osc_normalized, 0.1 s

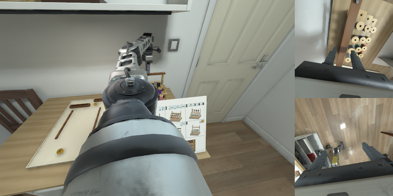R 387 -315 264, 0 0 -100, 0 -100 0, 110. L 180 781 249, -1 0 -100, 0 -100 0, 44. Base. Head 80 39. Camera 55 84 555, 13 77 -63, 98 -17 0

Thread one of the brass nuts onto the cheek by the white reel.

[0.000, 0.000, 0.000, 0.000, 0.000, 0.000, -1.00, -0.035, -0.022, 0.026, 0.006, -0.002, 0.088, 0.20, 0.000, 0.000, 0.000, 0.000, 0.000]
